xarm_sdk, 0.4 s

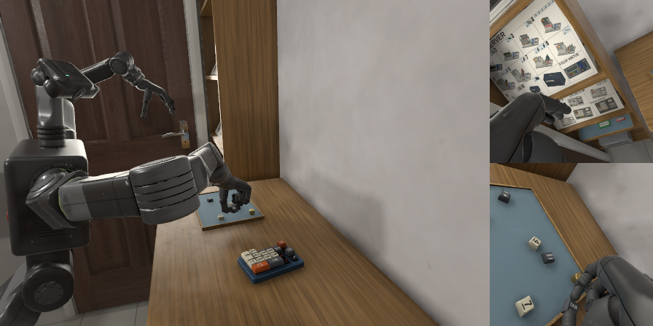R 486 -199 43, 0 0 -100, 95 32 0, 5, tips 17 32 107, 18 61 108, 6 43 64, -10 41 58, -21 41 52. L 407 274 310, 0 0 -100, -100 0 0, 96, tips 15 12 123, 21 -106 124, 4 -106 125, -13 -107 122, -28 -104 102. Base. Camera 118 -959 451, 46 84 -29, 87 -49 -5
right.set_servo_cartesian([485.6, -198.9, 43.1, 179.9, 0.2, 108.6])
right.set_gripper_position(43)
right.move_thumb(17.3, 32.2, 106.7)
right.move_index(18.0, 60.5, 107.8)
right.move_middle(6.4, 43.4, 64.1)
right.move_ring(-9.5, 40.8, 57.7)
right.move_little(-21.4, 40.7, 52.2)
left.set_servo_cartesian([406.6, 274.0, 309.8, 179.9, -0.1, -89.9])
left.set_gripper_position(850)
left.move_thumb(15.0, 12.0, 123.1)
left.move_index(21.1, -105.6, 124.2)
left.move_middle(4.0, -106.2, 125.3)
left.move_ring(-12.6, -106.9, 121.5)
left.move_little(-28.2, -104.4, 102.2)
base.move(0.0, 0.0, 0.0)

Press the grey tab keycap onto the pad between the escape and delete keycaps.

right.set_servo_cartesian([495.6, -290.6, 61.2, 179.8, 0.1, 99.2])
right.set_gripper_position(0)
right.move_thumb(18.1, 43.1, 101.4)
right.move_index(19.7, 50.5, 102.6)
right.move_middle(6.4, 44.4, 62.5)
right.move_ring(-10.1, 43.3, 55.5)
right.move_little(-21.6, 41.4, 50.6)
left.set_servo_cartesian([406.0, 273.4, 310.1, 180.0, -0.1, -89.9])
base.move(-0.2, -0.1, 0.0)
